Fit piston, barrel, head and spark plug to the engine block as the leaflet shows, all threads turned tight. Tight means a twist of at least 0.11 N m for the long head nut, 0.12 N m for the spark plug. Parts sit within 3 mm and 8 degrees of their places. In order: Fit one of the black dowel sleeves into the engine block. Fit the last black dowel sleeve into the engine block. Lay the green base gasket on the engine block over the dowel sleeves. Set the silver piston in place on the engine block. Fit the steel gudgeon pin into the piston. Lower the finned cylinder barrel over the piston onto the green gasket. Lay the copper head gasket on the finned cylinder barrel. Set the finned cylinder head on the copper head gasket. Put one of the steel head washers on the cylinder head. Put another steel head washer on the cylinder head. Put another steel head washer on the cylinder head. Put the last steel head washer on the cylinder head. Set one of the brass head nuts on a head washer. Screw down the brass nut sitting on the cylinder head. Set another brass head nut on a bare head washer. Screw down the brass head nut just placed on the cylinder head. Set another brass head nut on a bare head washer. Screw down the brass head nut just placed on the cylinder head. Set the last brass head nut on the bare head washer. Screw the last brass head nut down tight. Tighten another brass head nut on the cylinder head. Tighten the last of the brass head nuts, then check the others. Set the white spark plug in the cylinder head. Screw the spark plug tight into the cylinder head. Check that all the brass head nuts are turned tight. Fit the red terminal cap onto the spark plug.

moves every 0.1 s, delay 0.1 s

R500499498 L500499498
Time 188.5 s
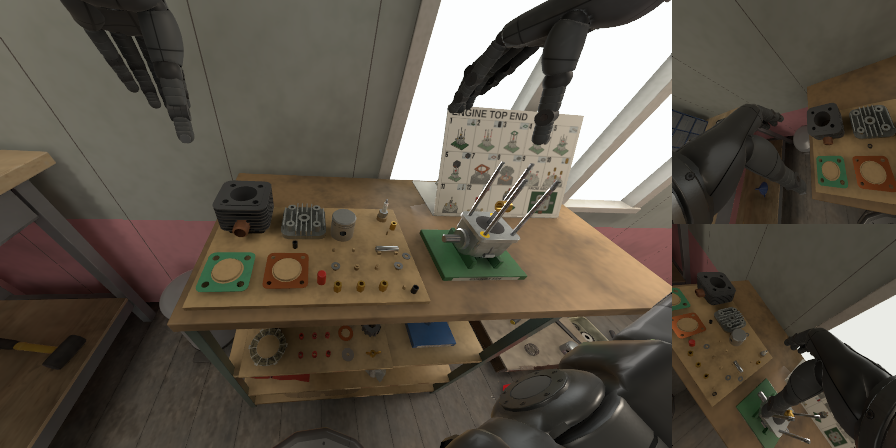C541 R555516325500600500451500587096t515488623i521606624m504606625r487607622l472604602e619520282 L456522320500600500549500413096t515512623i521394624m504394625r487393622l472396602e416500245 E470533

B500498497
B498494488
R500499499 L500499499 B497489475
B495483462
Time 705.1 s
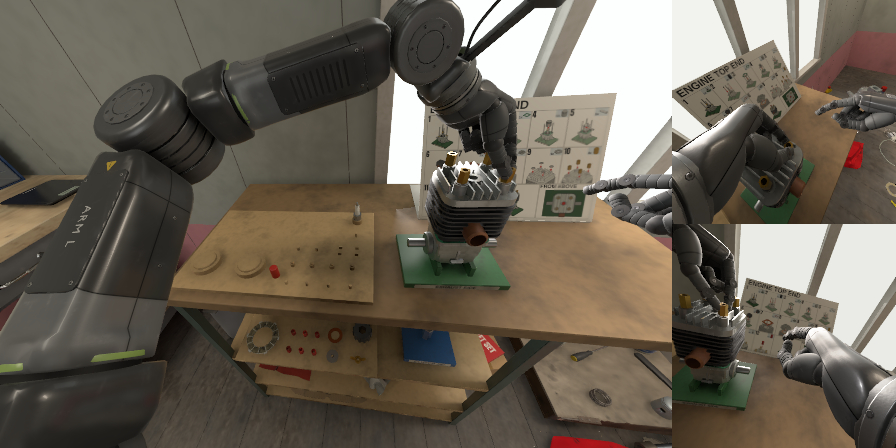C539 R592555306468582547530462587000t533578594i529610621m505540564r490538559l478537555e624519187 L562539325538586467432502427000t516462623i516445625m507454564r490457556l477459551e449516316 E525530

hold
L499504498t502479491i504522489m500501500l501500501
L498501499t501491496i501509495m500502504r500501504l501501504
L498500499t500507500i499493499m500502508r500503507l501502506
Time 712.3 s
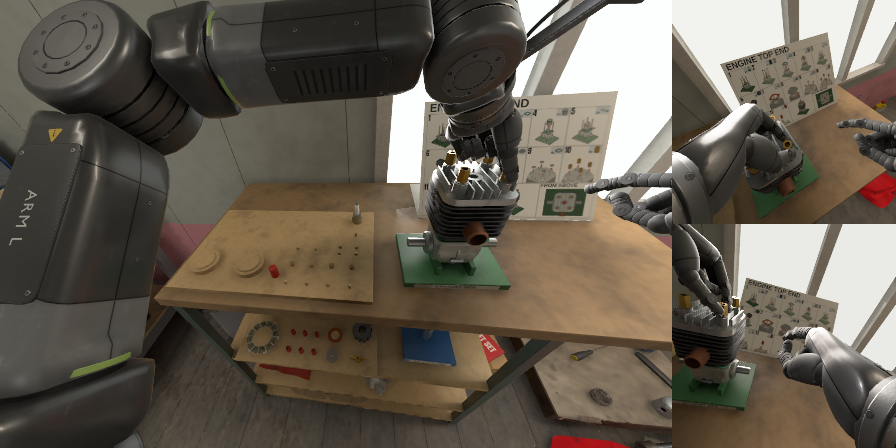C539 R591555305468582547530462587000t533578594i529610621m505540564r490538559l478537555e624519187 L562540324548587487472501404002t518466624i516442625m507455563r490457556l478458551e452503308 E525530

hold
L498498500
L498498500500501500500
hold
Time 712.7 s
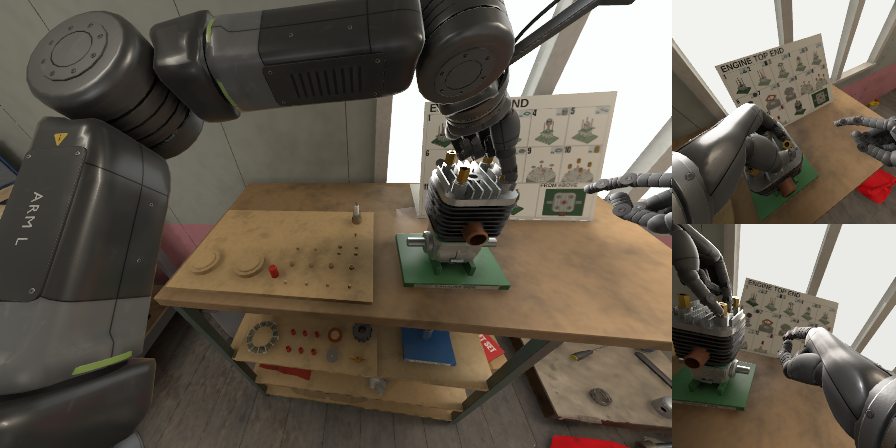C539 R591555306468582547530462587000t533578594i529610621m505540564r490538559l478537555e624519187 L562540324548587484467501406002t517466624i516442625m507455563r490457556l478458551e450504309 E525530

hold
hold
L497499501t501487496i502513495
L499499500t501500500i500501500
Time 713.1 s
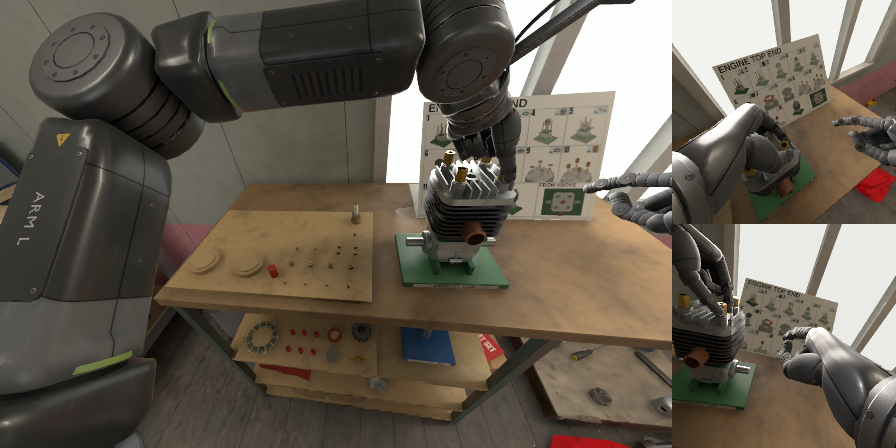C539 R591555306468582547530462587000t533578594i529610621m505540564r490538559l478537555e623519187 L562540324548586484466501406000t514464624i517444625m507455563r490457556l478458551e450504310 E525530

L499499499t500501500i499499500
Lt500501500i499499500
Lt500501499i500499499
Lt500502499i500498499
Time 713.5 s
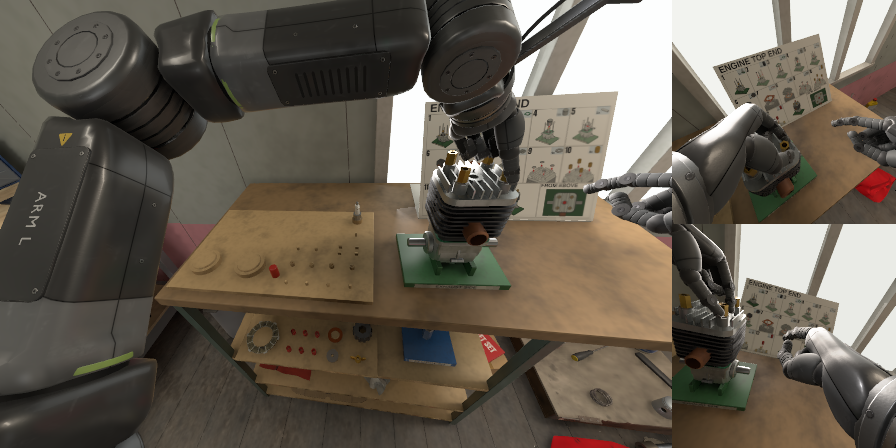C539 R591555306468582547530462587000t533578594i529610621m505540564r490538559l478537555e624519187 L563540324547587484467501406004t514467624i517442625m507455563r490457556l478458551e452504309 E525530

Lt500508500i499491500m500502503r500502504l500501503
Li498489500m500502505r500501504
Lt500504501i498493501m500502507r500502507l501502506
Lt501501501m500500506r500500504l501501503
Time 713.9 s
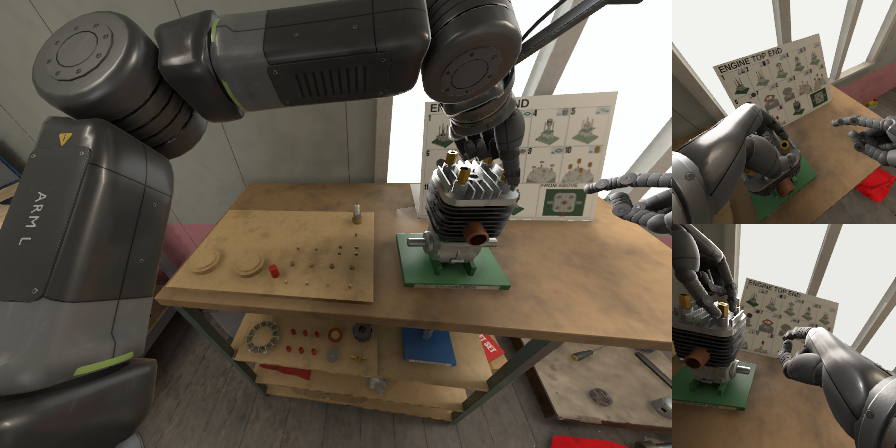C539 R591555306468582547530462587000t533578594i529610621m505540564r490538559l478537555e624519187 L563540324547587484467501406014t514474624i516433625m507457567r490458559l478459553e452504309 E525530

Li500501500m500498504r500499503l500500503
Lm499499504r500500502l500500502
Lr500500502
L499499500500498500500m500500502l501500501
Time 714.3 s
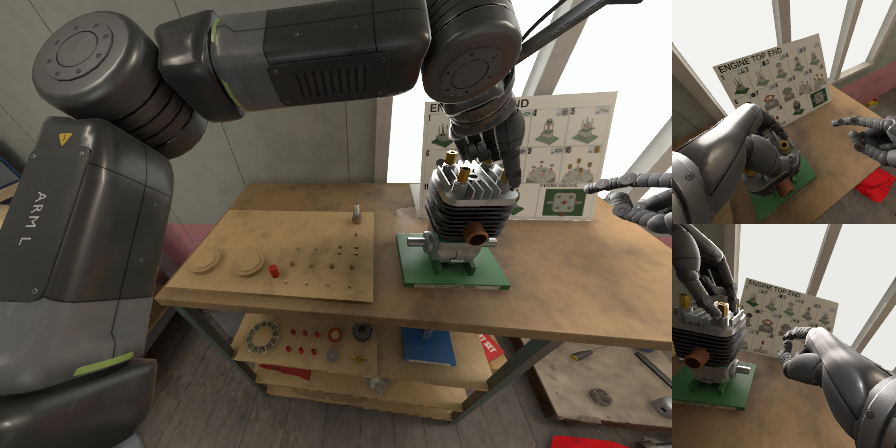C539 R591555306468582547530462587000t533578594i529610621m505540564r490538559l478537555e624519187 L563540324547587484467501406015t515474625i515433625m506457573r490459564l478460558e452504309 E525530

L498499499500494500500r500501501l501500501
L498499498500488500500
L497498497500483500500r500501501e511483486
L497499497500479500500l500501501
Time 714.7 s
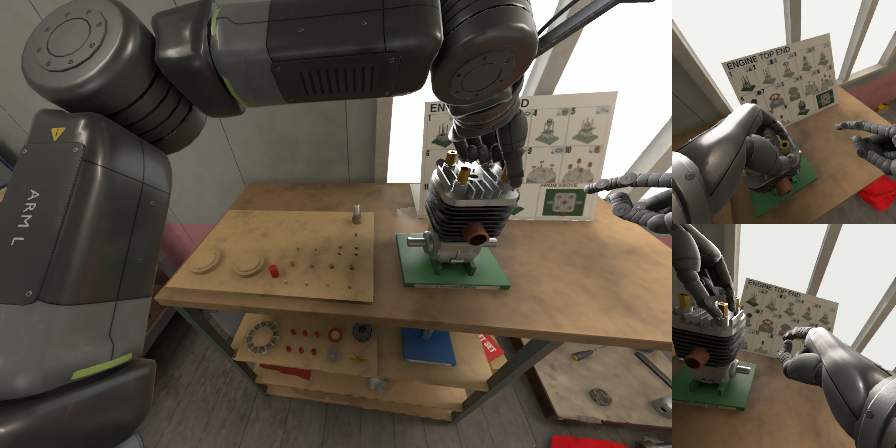C539 R591555306468582547530462587000t533578594i529610621m505540564r490538559l478537555e624519187 L563540323549587489477501403015t515474625i515433625m507456574r490460565l479460559e453502308 E525530

L497498497500476500500
L497499498500475500500
L497499498500477500500
L497499498500482500500
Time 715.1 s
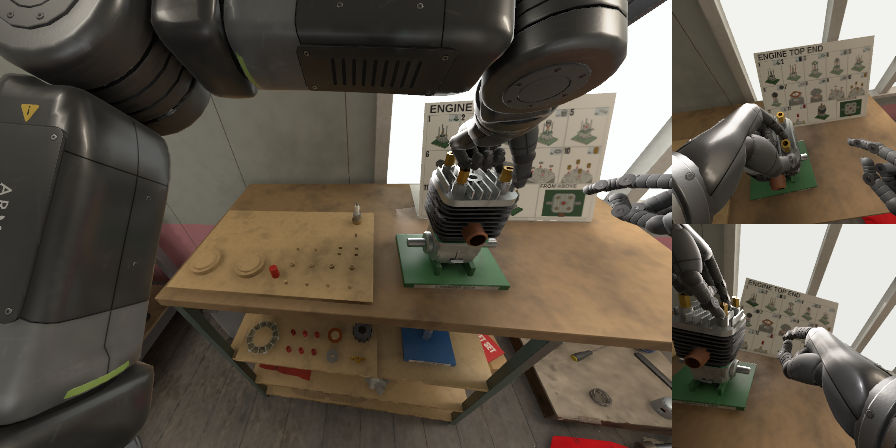C539 R591555306468582547530462587000t533578594i529610621m505540564r490538559l478537555e624519187 L562540324550586505510500400015t515474625i515433625m507456574r490460566l478461560e460496301 E525530

L498499499500487500500e514493488
L498498499500492500500
hold
hold
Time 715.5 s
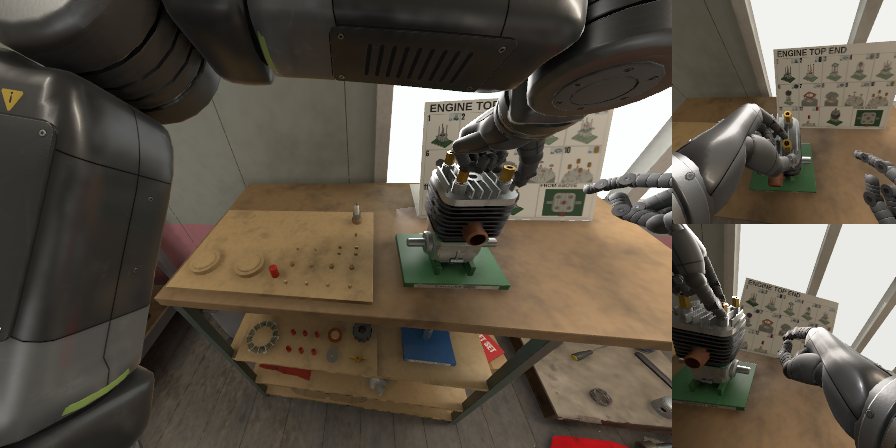C539 R591555306468582547530462587000t533578594i529610621m505540564r490538559l478537555e624519187 L562540323548587513526500403015t515474625i515433625m507456574r490460566l478461560e466493296 E525530

hold
L498499501t500494500i500504500
hold
L498499501t500494500i500504500
Lt500495499i500504500
